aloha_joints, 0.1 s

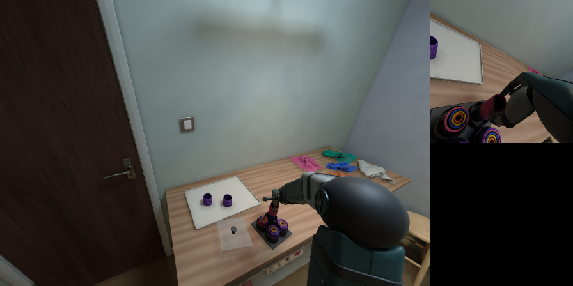R joints 14 18 120 5 0, 572 -110 901, 1 0 -100, 97 -24 1, 24, tips 15 19 124, 15 73 125, 6 45 63. Torso joints 547. Base. Camera 32 177 1530, 90 4 -44, 4 -100 0
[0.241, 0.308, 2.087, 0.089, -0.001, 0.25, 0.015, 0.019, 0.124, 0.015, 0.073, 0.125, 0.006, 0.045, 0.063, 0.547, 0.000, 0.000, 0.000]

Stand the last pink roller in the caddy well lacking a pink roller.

[0.240, 0.355, 2.100, 0.029, -0.005, 0.09, 0.016, 0.030, 0.123, 0.016, 0.063, 0.124, 0.006, 0.045, 0.063, 0.547, 0.000, 0.000, 0.000]
